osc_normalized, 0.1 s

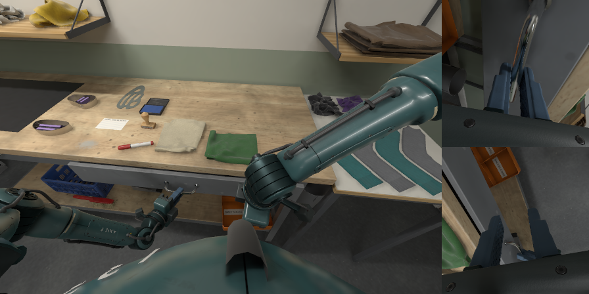R 328 -49 754, 26 1 -97, -96 14 -26, 30. L 458 204 552, 92 -30 -25, 24 -7 97, 12. Base. Head 6 46. Camera 111 8 1186, 69 7 -72, 10 -100 0

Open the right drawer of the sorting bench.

[0.000, 0.000, 0.000, 0.000, 0.000, 0.000, 0.46, -0.051, 0.001, 0.000, 0.000, 0.000, 0.000, 1.00, 0.000, 0.000, 0.000, 0.000, 0.000]
